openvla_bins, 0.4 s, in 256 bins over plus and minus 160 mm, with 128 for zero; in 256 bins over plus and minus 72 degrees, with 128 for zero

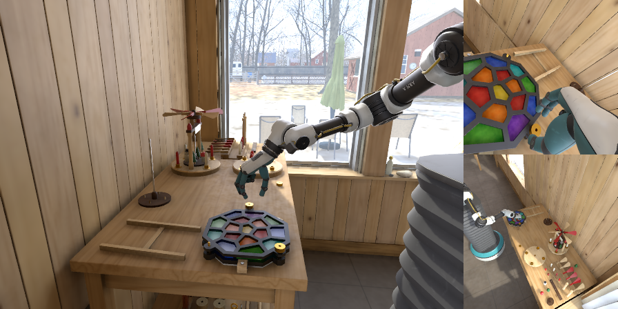R 70 125 933, 1 96 29, -98 6 -18, 40, tips 15 19 124, 24 74 125, 6 75 125, -10 40 66, -21 39 60. Base. Camera 489, 0 -96 -29

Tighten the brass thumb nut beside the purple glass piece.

123 138 141 128 104 121 106 128 128 128 128 128 128 128 128 128 128 128 128 128 128 128 128 128 128
